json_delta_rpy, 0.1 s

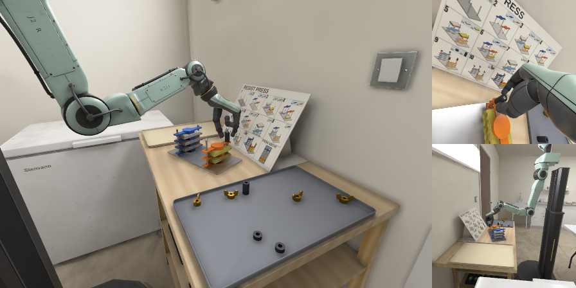R 609 88 110, 0 0 -100, 97 -26 0, 13, tips 19 34 149, 20 80 150, 8 54 79, -13 51 70. Base. Camera 247 -593 373, 39 84 -37, 90 -42 -2

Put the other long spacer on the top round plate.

{"arm": {"grip": 0.17, "thumb": {"thumb_x": 0.0, "thumb_y": 0.2, "thumb_z": -1.0}, "index": {"index_x": 0.4, "index_y": -0.9, "index_z": -1.0}, "middle": {"middle_x": 0.0, "middle_y": 0.1, "middle_z": 1.2}, "ring": {"ring_x": 0.0, "ring_y": -0.6, "ring_z": 1.4}}}
